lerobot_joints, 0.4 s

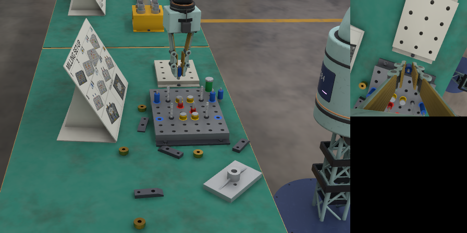R joints 9 44 121 0 14 70, 671 -107 78, 1 0 -100, -98 -19 -1, 18. Torso joints 221. Camera 902 1644 904, -11 -86 -50, -99 11 3
{"j1.pos": 9.4, "j2.pos": 43.8, "j3.pos": 121.2, "j4.pos": -0.1, "j5.pos": 14.4, "j6.pos": 69.7, "grip.pos": 10, "t1.pos": 221.1}

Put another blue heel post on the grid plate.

{"j1.pos": 4.0, "j2.pos": 40.8, "j3.pos": 118.8, "j4.pos": -0.1, "j5.pos": 20.4, "j6.pos": 57.1, "grip.pos": 0, "t1.pos": 221.0}
